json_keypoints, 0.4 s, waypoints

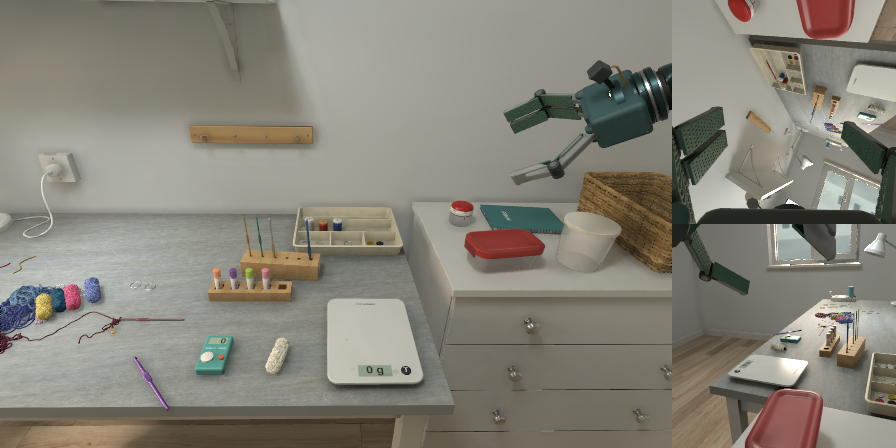R -263 -616 342, 20 -82 -54, 81 45 -38, 164. Camera 500 -370 560, -64 -60 -48, -69 72 1
{"arm": {"points": [-287.0, -517.8, 407.2, -337.5, -657.1, 377.2, -189.1, -574.3, 306.8]}}

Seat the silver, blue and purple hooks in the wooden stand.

{"arm": {"points": [-223.7, -601.9, 399.5, -234.1, -734.0, 357.5, -160.0, -641.5, 282.6]}}
